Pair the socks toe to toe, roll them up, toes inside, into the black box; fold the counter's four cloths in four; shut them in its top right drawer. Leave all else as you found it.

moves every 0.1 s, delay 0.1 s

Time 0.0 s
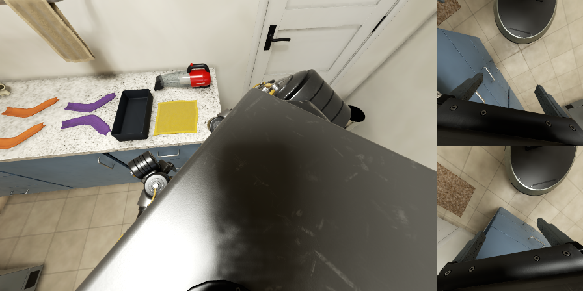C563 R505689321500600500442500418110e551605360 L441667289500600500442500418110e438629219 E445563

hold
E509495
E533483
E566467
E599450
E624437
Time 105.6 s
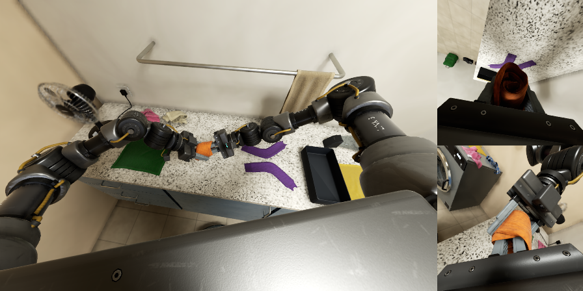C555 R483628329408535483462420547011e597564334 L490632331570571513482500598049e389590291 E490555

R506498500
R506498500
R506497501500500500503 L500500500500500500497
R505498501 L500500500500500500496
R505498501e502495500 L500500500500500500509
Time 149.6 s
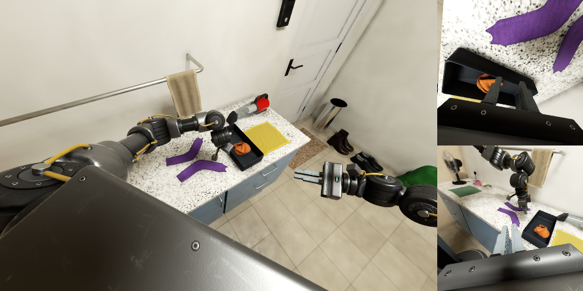C552 R571618309415534539530471591007e654556234 L508664371509592539419484557036e442597341 E525552

L473496496492487496500e478485506
L471496496492486496500e476481506
L471497496492486496500e474479506
L468499497492485496500e472479505
L465502498493485497500e471484501
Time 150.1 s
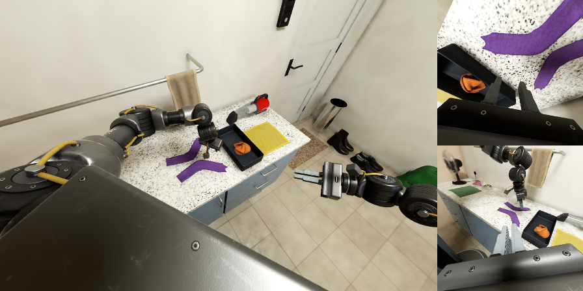C552 R571618309415534539530471591007e654556234 L493662369508596528407497536036e430588344 E525552

L461505499495484498500
L458508500496483499500
L457510500497482500500
L457510501497482500500
L459510500497483500500
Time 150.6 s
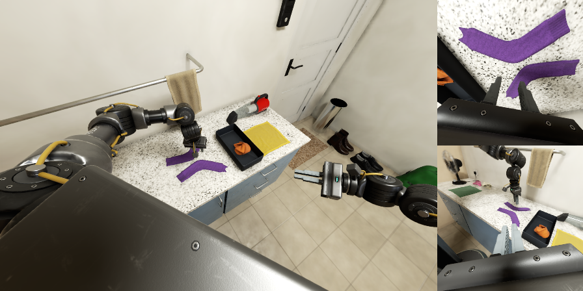C552 R571618309415534539530471591007e655556234 L472666369503598522400501505036e414584342 E525552

L459510500497484500500
L461510500497484499500
L462509500497484499500
L462508500498484500500
L464508500498486500500
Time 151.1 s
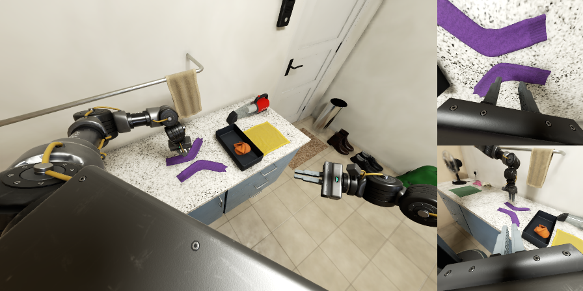C552 R571618309415534539530471591007e655556234 L448671369497599516404502472036e398583334 E525552

L465508500497486500500
L467508500498486500500
L469508500498487500500
L470508500498488499500
L475510500498490499500
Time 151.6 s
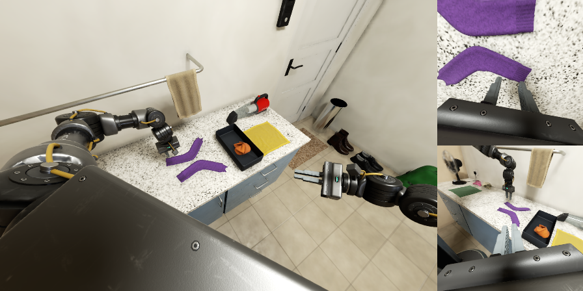C552 R571618309415534539530471591007e655556234 L433675369495599511413501451036e391582330 E525552

L482514500499492500500e496500497
L491521500
L497526500
L500528499
L500525500
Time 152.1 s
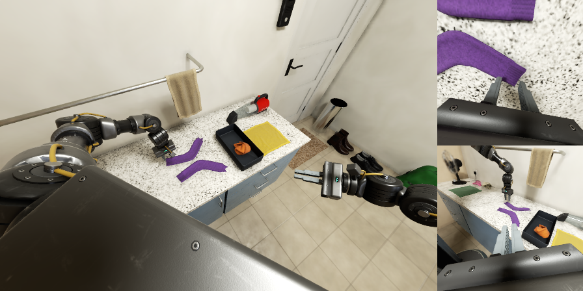C552 R571618309415534539530471591007e654556234 L426686369494599509418500443036e390584328 E525552

L500515500
L500505500
hold
hold
hold
hold
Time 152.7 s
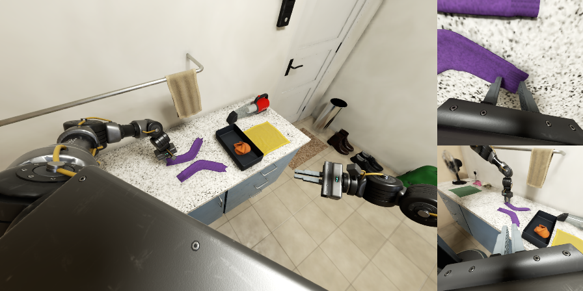C552 R571618309415534539530471591007e654556234 L426691369494599509417500444036e392588328 E525552

L500502500
L500504500
L500505500
L500505500
L501505499
L501504499
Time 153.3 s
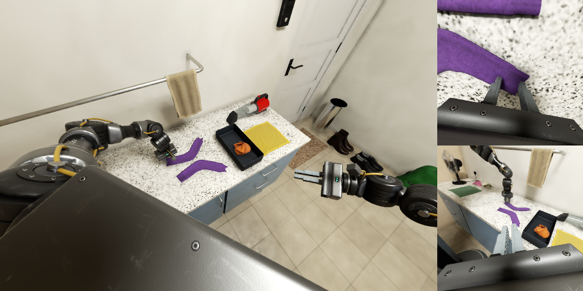C552 R571618309415534539530471591007e655556234 L426693369494599509417500444036e393589327 E525552

hold
hold
L501501501500500500497
L502501501
L503501502
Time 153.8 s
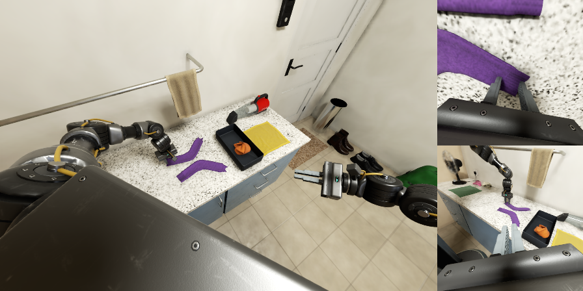C552 R571618309415534539530471591007e655556234 L426694369494599509417500444036e394590328 E525552

L503501502500500500497
L503501502
L502501502500500500497
L502501502
L503501502500500500497
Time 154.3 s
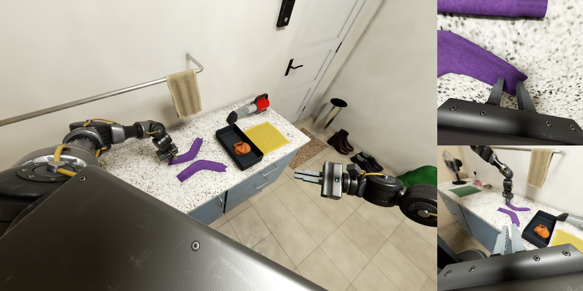C552 R571618309415534539530471591007e654556234 L427694370494599509417500444027e395590328 E525552

L503501502
L503501502500500499497
hold
L501501501500500500497
hold
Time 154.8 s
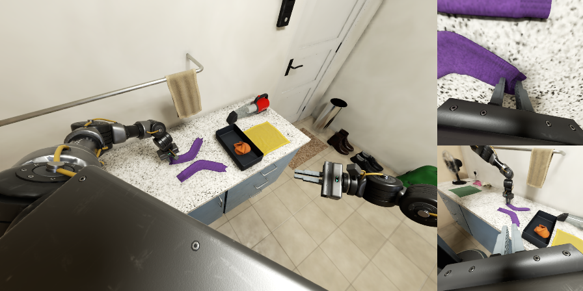C552 R571618309415534539530471591007e654556234 L428694370494599509417500444019e396590329 E525552

L501501501500500500497
L500501501500500500492
L500501500
L500501500500500500496
hold
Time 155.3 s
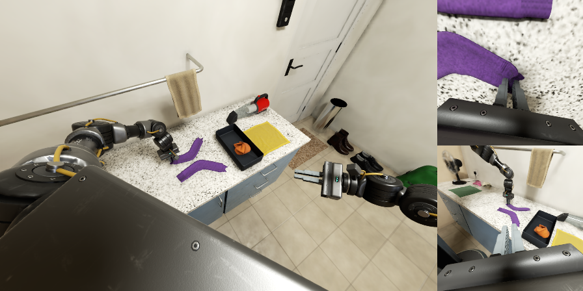C552 R571618309415534539530471591007e654556234 L428694371494599508417500444005e396590329 E525552

L500501500500500500497
hold
hold
L501492501502500499500
L503484501503501498500
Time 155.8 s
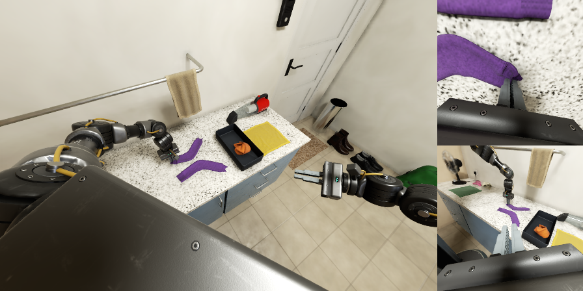C552 R571618309415534539530471591007e654556234 L429693370494599509417501444003e395590328 E525552

L504479501503502497500
L503478501503502497500
L504478501503501497500
L504478501503501497500
L504478501503502497500
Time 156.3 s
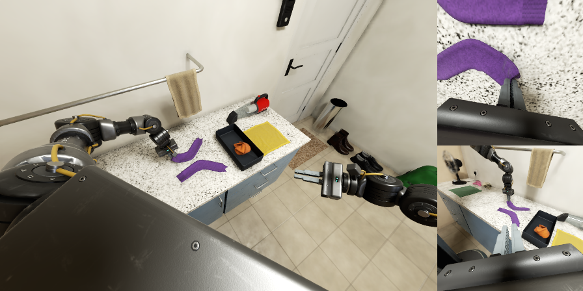C552 R571618309415534539530471591007e655556234 L431681371500599515416508446003e388584327 E525552

L505478501503502497500e489485498
L505478502504502497500
L505477502504503497500
L506477502505504497500
L507476503505504497500
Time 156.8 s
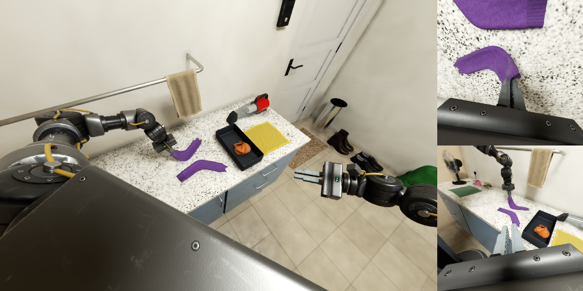C552 R571618309415534539530471591007e655556234 L433670372505597522414515451003e384578325 E525552

L508476503506504498500
L508476503506505498500
L508475503506505498500
L508474504506505497500
L509474504506506497500
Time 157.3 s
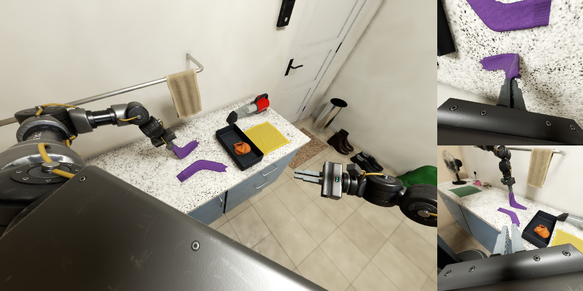C552 R571618309415534539530471591007e655556234 L437657374511594531411524460003e379572323 E525552

L509473504507506498500
L510473503507508499500
L511474502507510499500
L512474501507512500500
L512473500508514500500
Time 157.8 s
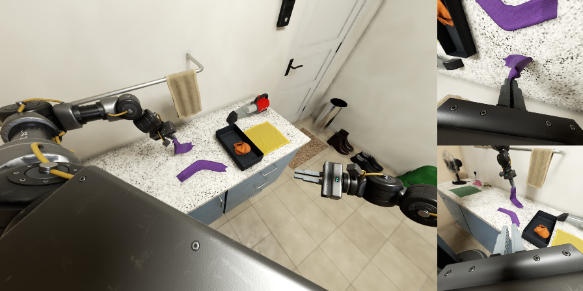C552 R571618309415534539530471591007e655556234 L443643375519589541407530477003e375567321 E525552

L512473500508515501500
L513473500508515501500
L513473501508515501500
L514474500508515501500
L514482499507515503500
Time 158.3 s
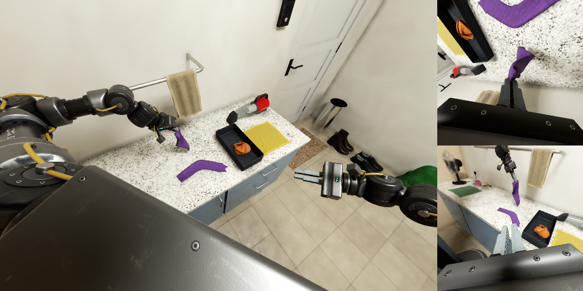C552 R571618309415534539530471591007e655556234 L449628375529583547405529508003e373562319 E525552

L513491499506516504500
L513496499506517505500
L513497499506516506500
L513497498506516506500e506499506
L514497498506517506500
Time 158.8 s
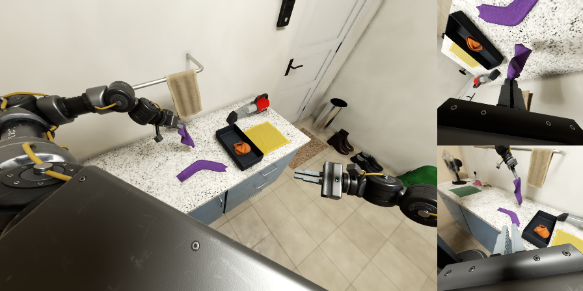C552 R571618309415534539530471591007e655556234 L456624375536581547409518538003e374562320 E525552

L514496498506517506500
L513496498506516506500
L513497498506517506500
L513497498506517506500
L513496498506517505500
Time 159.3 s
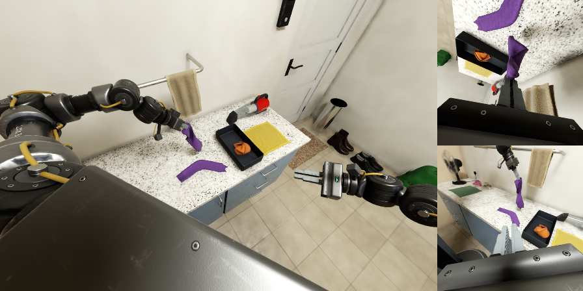C552 R571618309415534539530471591007e655556234 L463623374541580544425503566003e376563323 E525552

L514496498506517505500
L514497498506516506500
L513497498506516506500
L513497498506516506500
L513497498506517506500
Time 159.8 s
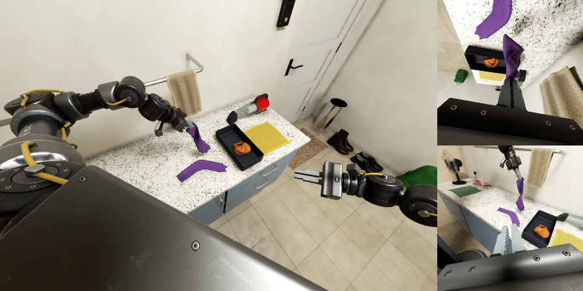C552 R571618309415534539530471591007e654556234 L471621373545580539448487585003e380564327 E525552

L512497498506516506500
L512497498506516506500
L512498498506516506500
L512498498507515505500
L512499498507515505500
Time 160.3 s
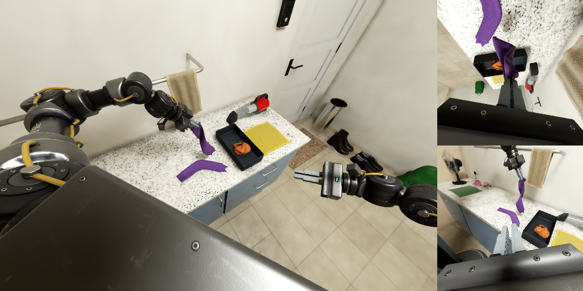C552 R571618309415534539530471591007e655556234 L477620372547581535477473594003e385565331 E525552

L512500497507514505500
L511500498507514505500
L511499498507514504500
L511499498507514504500
L511500498507514504500
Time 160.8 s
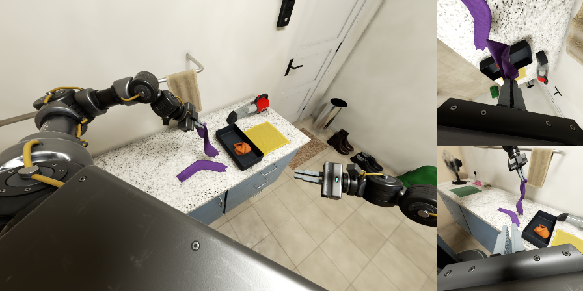C552 R571618309415534539530471591007e655556234 L483619371549581532505460592003e389567334 E525552

L510500499507513505500
L510500498507513505500
L510500498506512504500
L510500499506512504500
L509500499506512504500
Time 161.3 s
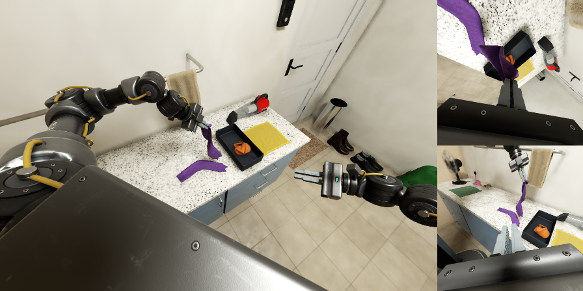C552 R571618309415534539530471591007e654556234 L489619370550581530529451582003e394568337 E525552

L509500498506512504500
L509500498506511504500
L509499498506511504500e507498505
L508499499505511504500e506497505
L509500499505511503500e508497505
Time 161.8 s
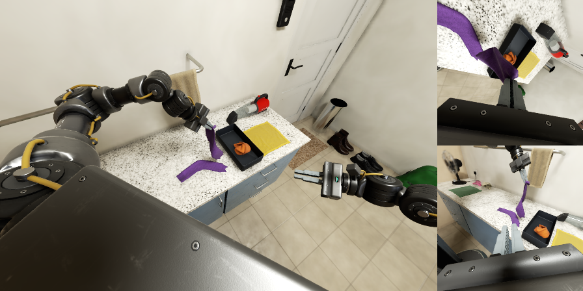C552 R571618309415534539530471591007e654556234 L494620369550581529550446568003e398568340 E525552

L508501498505510503500e507500504
L508500499505510503500
L508499499505510504500
L508499498505510504500
L508500498505510503500
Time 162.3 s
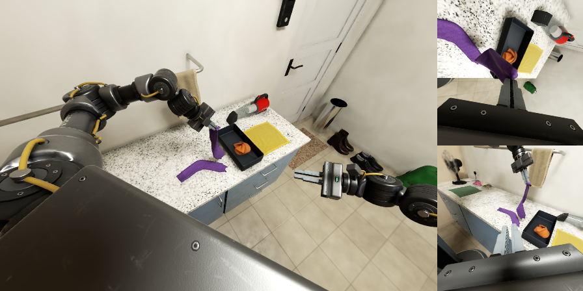C552 R571618309415534539530471591007e655556234 L498619369550582527565444552003e403568342 E525552

L508501498505510503500
L507500499505510503500
L506499499505509503500
L504500499503506502500
hold
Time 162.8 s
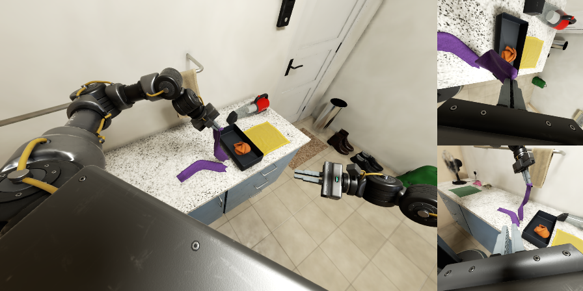C552 R571618309415534539530471591007e655556234 L502620368550583525575444534003e407568344 E525552

hold
L500499500
hold
hold
hold
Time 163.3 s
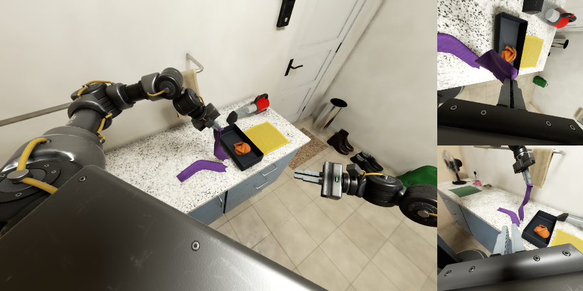C552 R571618309415534539530471591007e655556234 L502620368550583525576444534003e407568344 E525552

hold
hold
hold
hold
hold
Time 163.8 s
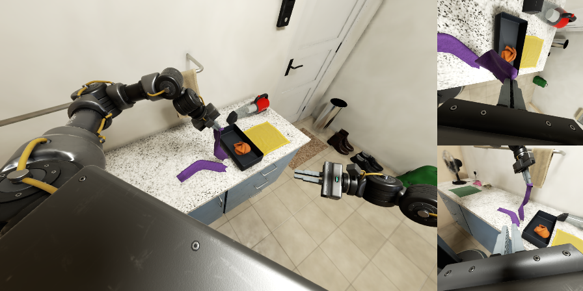C552 R571618309415534539530471591007e654556234 L502619368550583525576444534003e407568344 E525552

hold
hold
hold
hold
hold
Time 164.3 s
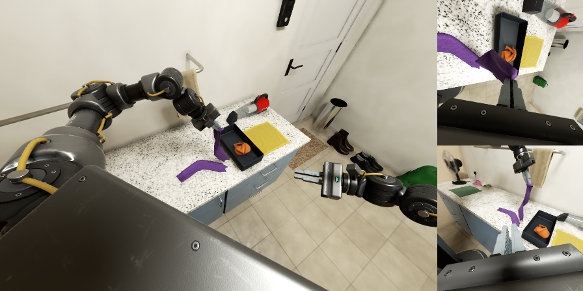C552 R571618309415534539530471591007e654556234 L502619368550583525576444534003e407568344 E525552

hold
hold
hold
hold
hold
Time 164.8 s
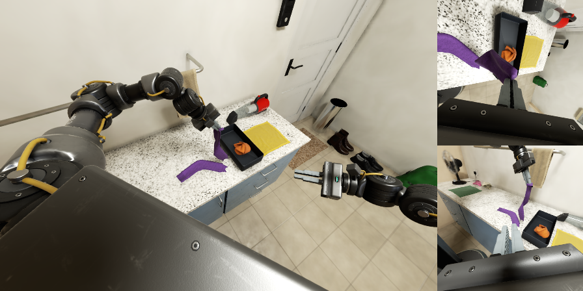C552 R571618309415534539530471591007e654556234 L502619368550583525576444534003e407568344 E525552

L502500500500504500500
L504500500500509501500
L505501499500511501500
L504501499500511500500
L504501499500512500500
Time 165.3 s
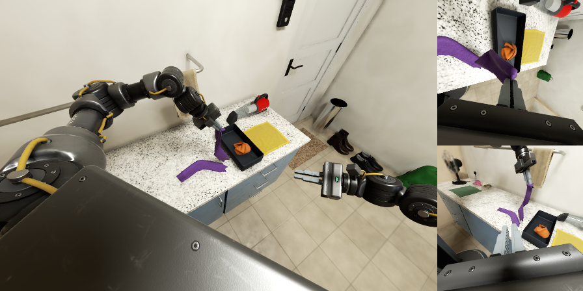C552 R571618309415534539530471591007e654556234 L504620368552583518580445524003e408567345 E525552

L504501500500512500500
L505501500500513501500
L505501499500514501500
L506501499500514501500
L506501499500515501500
